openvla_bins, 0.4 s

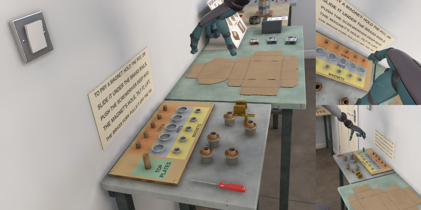R 158 -157 900, 11 88 47, -86 -15 49, 96, tips 15 -12 123, 24 105 124, 6 106 125, -10 40 66, -21 39 60. Base. Camera 554, -15 -88 -44

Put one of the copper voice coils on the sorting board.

139 166 174 132 122 130 255 128 128 128 128 128 128 128 128 128 128 128 128 128 128 128 128 128 128
